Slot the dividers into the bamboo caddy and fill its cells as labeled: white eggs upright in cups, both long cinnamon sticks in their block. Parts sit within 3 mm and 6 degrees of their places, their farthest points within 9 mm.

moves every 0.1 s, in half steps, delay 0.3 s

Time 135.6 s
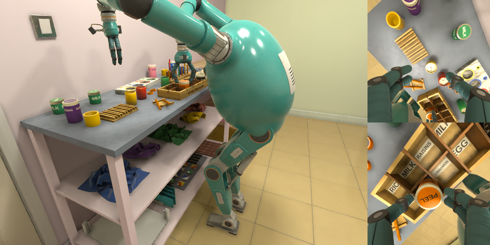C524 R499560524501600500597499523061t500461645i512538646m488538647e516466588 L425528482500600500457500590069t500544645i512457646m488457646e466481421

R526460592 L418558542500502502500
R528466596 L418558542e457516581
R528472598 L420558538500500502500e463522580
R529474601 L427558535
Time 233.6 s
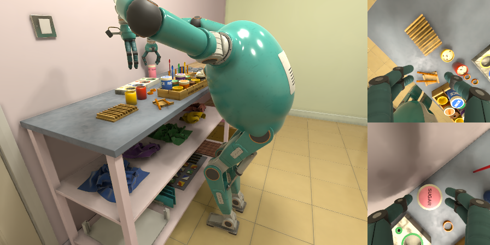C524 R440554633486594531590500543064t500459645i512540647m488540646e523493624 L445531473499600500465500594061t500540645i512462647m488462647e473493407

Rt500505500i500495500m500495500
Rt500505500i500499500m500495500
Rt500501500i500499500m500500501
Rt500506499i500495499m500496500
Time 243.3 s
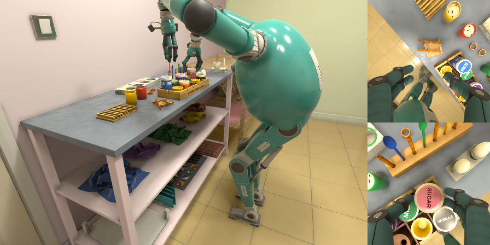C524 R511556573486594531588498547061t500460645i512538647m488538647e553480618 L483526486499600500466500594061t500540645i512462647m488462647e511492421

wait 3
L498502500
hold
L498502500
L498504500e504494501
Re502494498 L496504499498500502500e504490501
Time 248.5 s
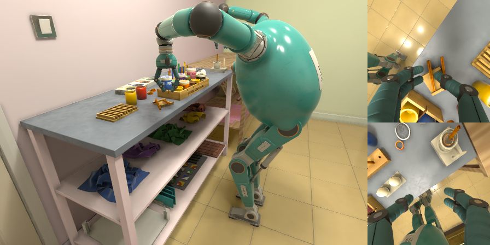C524 R567530643499600500588501547061t500460645i512538647m488538647e639490656 L481560476501599489401500488021t500520645i512482646m488482647e515495417

L500508500500492500500
hold
hold
hold
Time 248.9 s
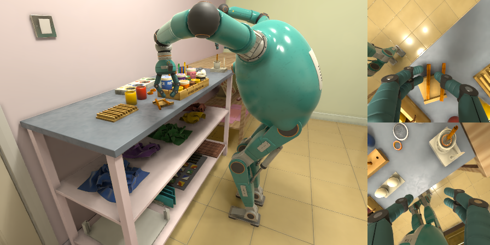C524 R568530644500600500588500547061t500460645i512538647m488538647e639490656 L481566475504599488405500469021t500520645i512482646m488482647e514495418

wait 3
L500508500
L500516502
L500524502
L500528502
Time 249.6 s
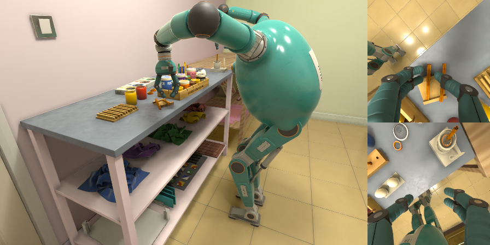C524 R568530644500600500588500547061t500460645i512538647m488538647e639490656 L481566475504599488405500468021t500520645i512482646m488482647e514495418

L500528500
L500524500
L500516500
L500510500
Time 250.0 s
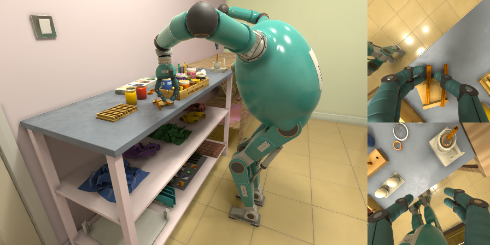C524 R568530644500600500588500547061t500460645i512538647m488538647e639490656 L481571475504599488405500468021t500520645i512482646m488482647e513495419

hold
hold
hold
Lt500496500i500504500m500505500
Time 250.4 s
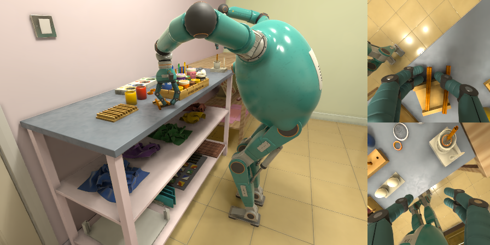C524 R568530644500600500588500547061t500460645i512538647m488538647e639490656 L481574475504599488405500468021t500520645i512482646m488482647e512495420

hold
Lt500496500i500504500m500505500
Lt500496500i500504500m500505500
Lt500496500i500504500m500505500
Lt500496500i500504500m500505500
Lt500501500i500505500m500501499
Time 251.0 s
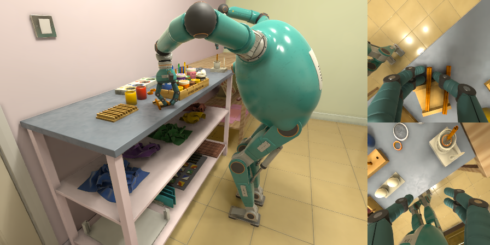C524 R568530644500600500588500547061t500460645i512538647m488538647e639490656 L481575475504599488405500468013t500516645i512485646m488486647e512495420

Lt500498499i500501499m500503498
Lt500494497i500503498m500505497
Lt500490496i500504498m500507498
Li500505498m500506498
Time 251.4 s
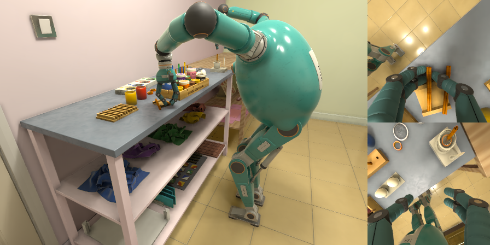C524 R568530644500600500588500547061t500460645i512538647m488538647e639490656 L481575475504599488405500468008t500514646i512488647m488489647e512495420

hold
Lt500493497m500507497
Li500506498
hold
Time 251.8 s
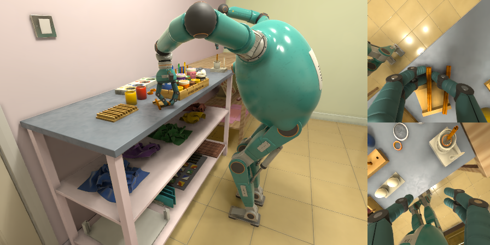C524 R568530644500600500588500547061t500460645i512538647m488538647e639490656 L481575475504599488405500468007t500513645i512488646m488490647e512495420

L500490500498502500500
L500474500496504499500
L501456504490510497500
L501438506481516493500
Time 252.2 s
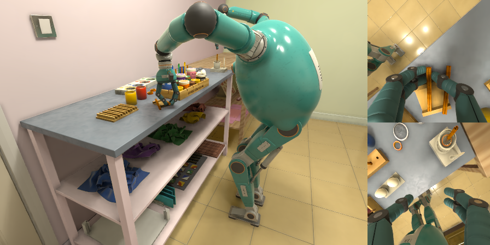C524 R568530644500600500588500547061t500460645i512538647m488538647e639490656 L481575475504599488405500468006t500513645i512488646m488490646e512495420

L502430512474522495500
L504430517472524494500
L507432521470524496500
L511436526470524496500
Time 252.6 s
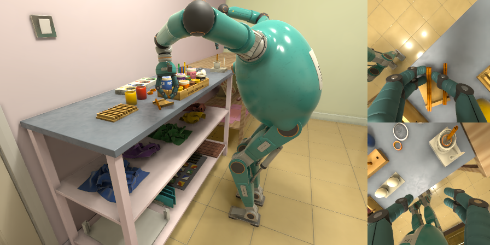C524 R568530644500600500588500547061t500460645i512538647m488538647e639490656 L481565475505598480403500476006t500513645i512488646m488490646e510493422

L512442530472526498500
L514448534472526500500e473458571
L517454541472524500500
L518458545471524502500
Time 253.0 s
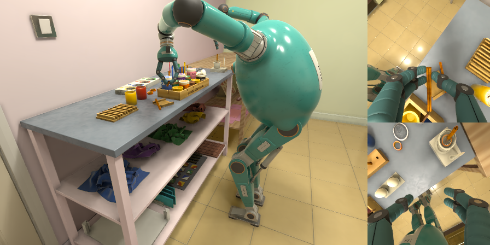C524 R568530644500600500588500547061t500460645i512538647m488538647e639490656 L482552479503592461400499492006t500513645i512488646m488490646e502486433

L520466549471524504500e486450593
L520472551473524505500e493450598
L522476551473524507500e496462596
L524482551473524507500e503466603
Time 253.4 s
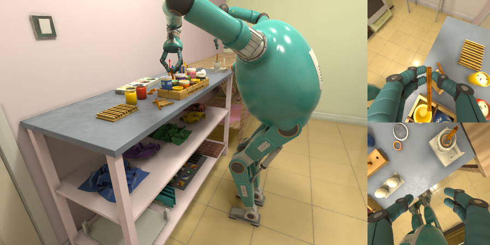C524 R568530644500600500588500547061t500460645i512538647m488538647e639490656 L486539487491580440401500514006t500513645i512488646m488490646e496477450

L525486554473524509500e512466608
L525488556474524511500e522468612
L525490558474524511500e530472611
L525490558476526513500e539478608
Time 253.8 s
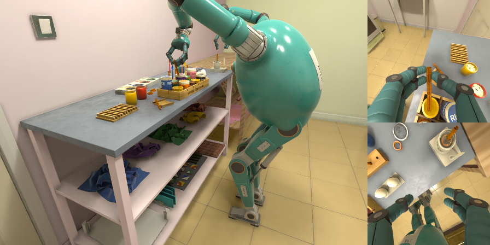C524 R568531644500600500588500547061t500460645i512538647m488538647e639490656 L490533498475565428405500532006t500513645i512488646m488490646e496468472

L525494556476526513500e545486607
L525494556478524515500e553488604
L527498560478524517500e559494602
L527502560478524517500e566504599
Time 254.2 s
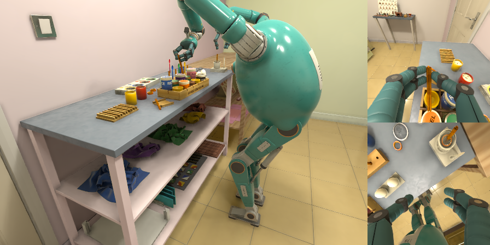C524 R568531644500600500588500547061t500460645i512538647m488538647e639490656 L495531511456546423413500550006t500513645i512488646m488490646e503462497

L528508562480526518500e569512594
L528516562482526518500e571522592
L523530553484522518500e573532588
L517544541486520518500e574540580
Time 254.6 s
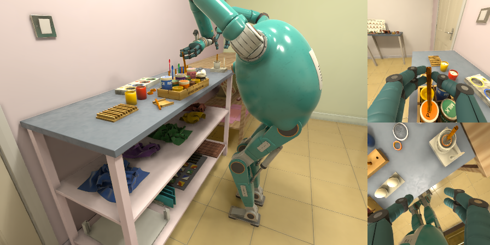C524 R568531644500600500588500547061t500460645i512538647m488538647e639490656 L501530524437526427424500565006t500513645i512488646m488490646e516461520

L511546526488518515500e555544561
L507540511493512509500
L502528502496506503500
L500512500
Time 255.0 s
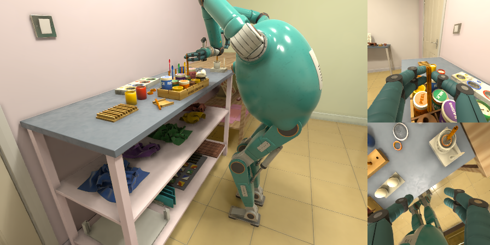C524 R568531644500600500588500547061t500460645i512538647m488538647e639490656 L505535536423507437437500578006t500513645i512488646m488490646e532468540

L500502500500502500500
hold
hold
hold
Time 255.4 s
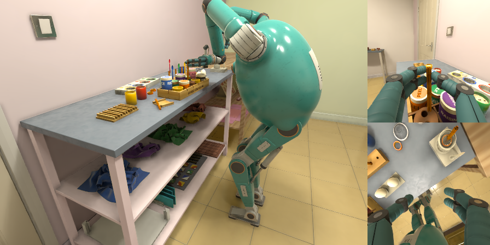C524 R568530644500600500588500547061t500460645i512538647m488538647e639490656 L506541538419500442442500581006t500513645i512488646m488490646e536474545

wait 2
L504500497496500501500
L507502493492500503500
L505502495
hold
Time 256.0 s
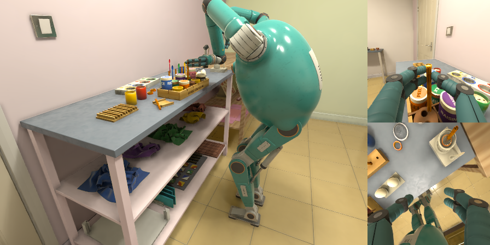C524 R568530644500600500588500547061t500460645i512538647m488538647e639490656 L506541538418501442442500582006t500513645i512488646m488490646e536474545

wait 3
L502502500500500498500
L502504500502500496500
L502504500502500496500
L500506500
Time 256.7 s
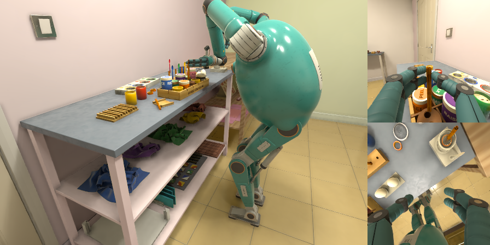C524 R568530644500600500588500547061t500460645i512538647m488538647e639490656 L507541537418497442442502582006t500513645i512488646m488490646e536475546

L500514500
L500520500
Li500506497m500506498
L500504500
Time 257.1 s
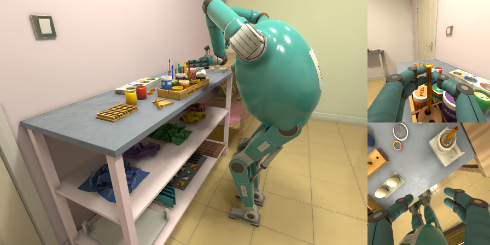C524 R568530644500600500588500547061t500460645i512538647m488538647e639490656 L507542537418500442442503582006t500513645i512488646m488490646e536475546

hold
hold
hold
L500514500
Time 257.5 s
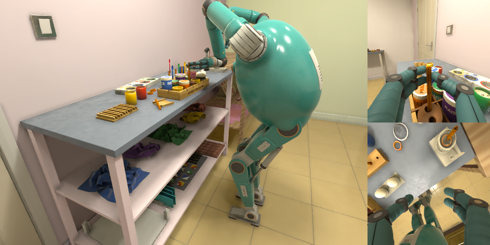C524 R568530644500600500588500547061t500460645i512538647m488538647e639490656 L507545537418499442442503582006t500513645i512488646m488490646e536477547

L500524502
L500526502i500504499m500505498e508520513
R500500500 L500524500t500498500m500503499e516516514
L500520500t500504503i500497503m500499502e519512512
L500514500t500502504i500499503m500501502e517506508
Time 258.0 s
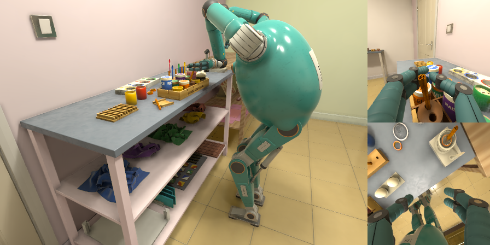C524 R568530644500600500588500547061t500460645i512538647m488538647e639490656 L508547537418500442442503582000t500509643i512492644m488493645e536480548

Lt500500503i500501502e510500503
Lt500497501i500504501
Lt500498499i500502499m500502499
Lt500495497i500504498m500504498
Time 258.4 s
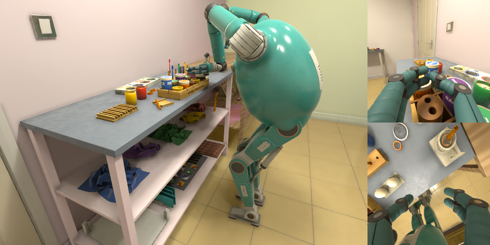C524 R568531644500600500588500547061t500460645i512538647m488538647e639490656 L507551537418500442442503582000t500508644i512492645m488495646e539482551

Lt500492496i500506497m500507497
Lt500492497i500506498
Lt500496499i500503499m500503499
Lt500499500i500501500m500501500
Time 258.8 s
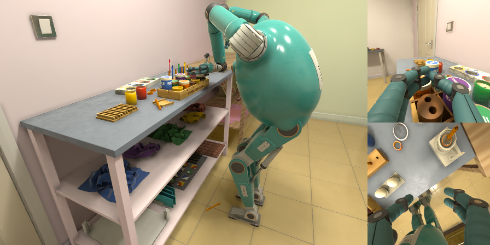C524 R568531644500600500588500547061t500460645i512538647m488538647e639490656 L507552537418500442442503582000t500506645i512495646m488496646e540482551

hold
hold
Li500501500m500502499
hold
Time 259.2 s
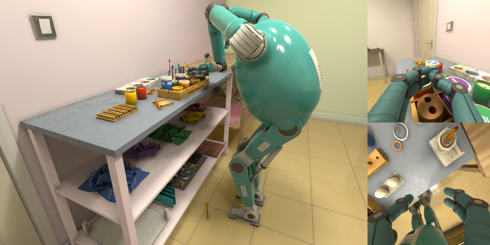C524 R568531644500600500588500547061t500460645i512538647m488538647e639490656 L507552537418500442442503582000t500505645i512496646m488497646e540482551

hold
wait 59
L500486500
L500470500
L500450500
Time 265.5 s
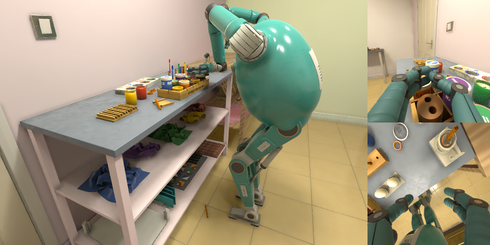C524 R568531644500600500588500547061t500460645i512538647m488538647e639490656 L507552537418500442442503582000t500505645i512496646m488497646e540482551

L500434500
L500428500
L500434500
L500448500
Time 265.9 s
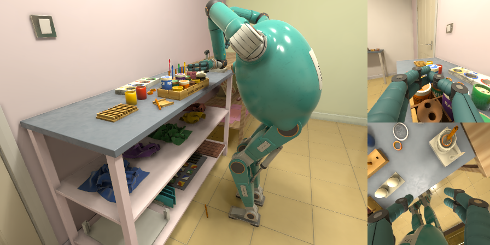C524 R568531644500600500588500547061t500460645i512538647m488538647e639490656 L507546537418500442442503582000t500505645i512496646m488497646e540476548

L500466500
L500484500
hold
hold
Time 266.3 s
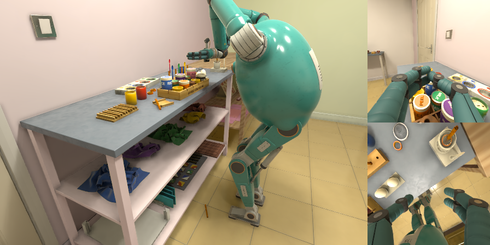C524 R568530644500600500588500547061t500460645i512538647m488538647e639490656 L508531537418500442442503582000t500505645i512496646m488497646e541465541

L500500500
Lt500503501i500496501m500497501
Lt500521507i500484506m500484506
Lt500539508i500463507m500459506
Lt500557502i500446502m500440501
Lt500544497i500452497m500446495
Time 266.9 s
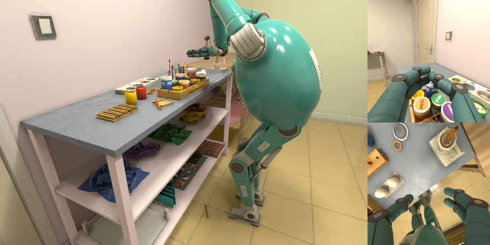C524 R568531644500600500588500547061t500460645i512538647m488538647e639490656 L508529537418500442442503582000t500506645i512495646m488496647e541463540

Lt500530494m500467494
Lt500518494i500479494m500483495
hold
Lt500504498i500494498m500498499
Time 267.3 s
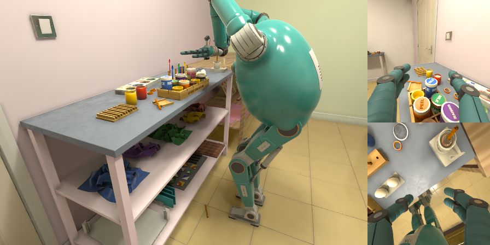C524 R568531644500600500588500547061t500460645i512538647m488538647e639490656 L508529537418500442442503582096t500558652i512447652m488443652e541463540

L497502496502500496500t500492499i500507499m500508499
L491504491505500493500t500488500i500511500m500511500
L480506485510502485500t500490499i500510499m500510499
L468510480517504476500t500491499i500510499m500511499
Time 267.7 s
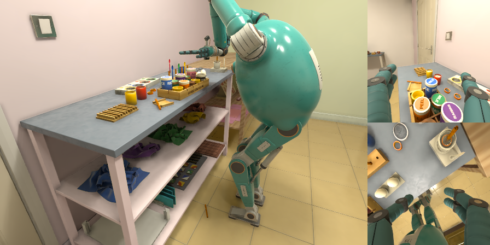C524 R568531644500600500588500547061t500460645i512538647m488538647e639490656 L508529537418500442442503582126t500575646i512428647m488427647e541463540

L463512475520504472500t500493500i500511500m500511500
L459512475520506470500t500494500i500512500m500512500e426474420
L457512476520508470500t500494500i500512500m500512500e417482409
L457514476520510470500t500494500i500512496m500512496e422490401
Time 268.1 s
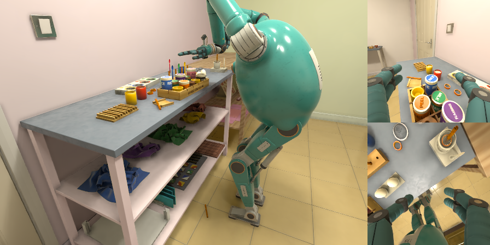C524 R568531644500600500588500547061t500460645i512538647m488538647e639490656 L503531534418514444444503583104t500562646i512440647m488440647e535459533

L459512477518512470500t500493500i500512491m500512491e419502391
L459510477516514470500t500492500i500513485m500513485e423512381
L461512475516516470500t500491497i500511488m500511488e430524374
L461514475514516470500t500491493i500510492m500510492e440534371
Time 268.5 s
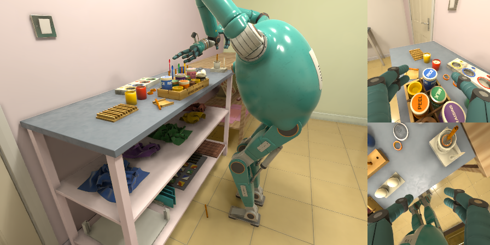C524 R568531644500600500588500547061t500460645i512538647m488538647e639490656 L494535529421540453449502586082t500554646i512455646m488455646e518454514

L463512475512518471500t500491490i500510497m500510497e450544371
L465512473512520471500t500488486i500511499m500511499e468544373
L467512472510522471500t500489490i500505500m500505500e482546377
L472512470510524473500t500491494i500505500m500505500e491552382
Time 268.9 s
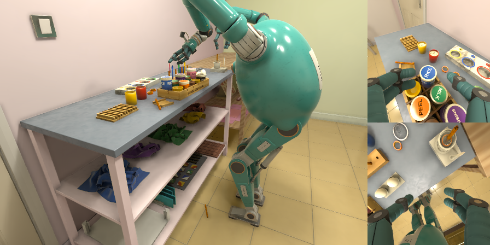C524 R568531644500600500588500547061t500460645i512538647m488538647e639490656 L486537525428560466459502591059t500545645i512469632m488469632e502459486

L474514470507526475500t500493498i500503500e502550391
L474514470505526476500t500494500
L478512469503528476500t500493500
L482512469501530476500t500497500
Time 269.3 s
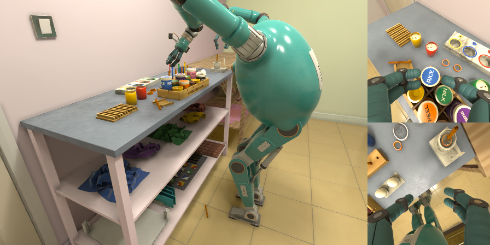C524 R568530644500600500588500547061t500460645i512538647m488538647e639490656 L478541518441579485476501597034t500530630i512479631m488479631e497470459

L484514470501530480500t500496498i500502499m500502499
L484516468498532482500t500500499i500501500m500501500
L486514468498534482500t500498499i500502499m500502499
L488516470498534482500t500498501i500499501m500499501
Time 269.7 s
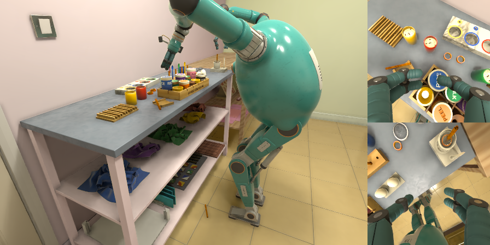C524 R568531644500600500588500547061t500460645i512538647m488538647e639490656 L474544512454589498498501600024t500523630i512481630m488481630e501479440

L490516470496534485500t500498500i500501500m500501500
L492518471494534487500t500499501i500499501m500499501
L491518473496536487500i500499500
L491518473495536489500
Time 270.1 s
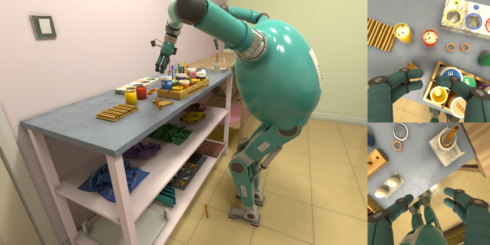C524 R568530644500600500588500547061t500460645i512538647m488538647e639490656 L471548505468594508522500597021t500521629i512483630m488483630e506486429

L491520473495536491500
L491520475495536493500
L491522475495536493500
L491524477495536493500
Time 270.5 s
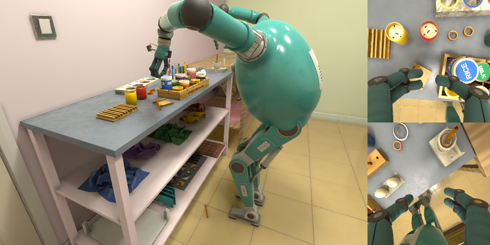C524 R568531644500600500588500547061t500460645i512538647m488538647e639490656 L469552499479597511547500588021t500520629i512482631m488482631e509490424

L492526481495538495500
L492526483494538497500
L492528485496536498500
L492530487496536498500
